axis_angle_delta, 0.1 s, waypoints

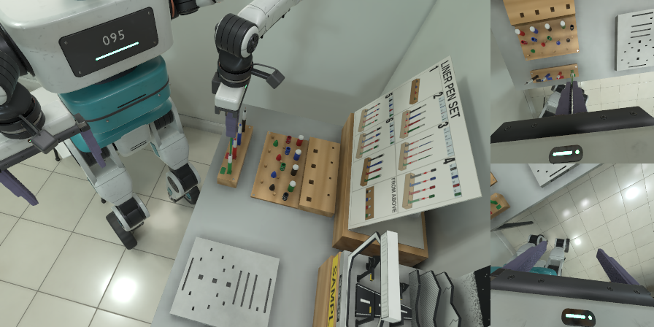R 297 -225 261, 0 0 -100, 0 -100 0, 128. L 385 135 230, 0 0 -100, 57 -82 0, 4. Base. Camera 747 -195 817, -38 41 -83, 66 75 7

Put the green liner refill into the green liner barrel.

right position: -0.1 -0.1 0.0
left position: 0.0 0.0 -0.8; rotation: -0.27 0.89 -0.38 0.4; gripper: 0.0
base: 0.0 0.0 0.0
